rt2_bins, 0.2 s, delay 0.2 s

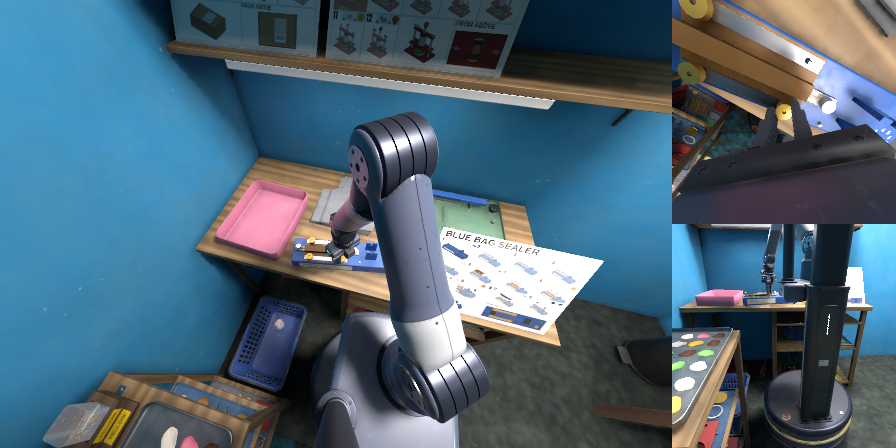R 357 236 867, 0 1 -100, 78 -63 0, 22. Base. Head 14 56. Camera 10 172 1605, 54 13 -83, 24 -97 0

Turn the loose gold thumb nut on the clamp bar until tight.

0 128 128 128 128 126 216 169 128 128 128 128 128
